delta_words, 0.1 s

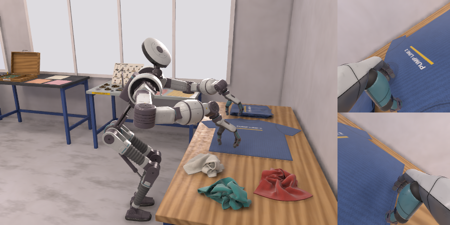R 367 730 1608, 0 100 0, 97 0 -25, 70, tips 22 13 153, 30 103 155, 6 104 155. L 529 724 2178, 0 100 0, -97 0 23, 70, tips 21 -13 153, 30 -103 154, 6 -103 154. Base. Camera 1587, 0 31 95, 100 0 0

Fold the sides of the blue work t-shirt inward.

R down 11 open 1m500500500 L left 3 down 14 away 7 cw 1 open 1t500501500i500500500m500500500
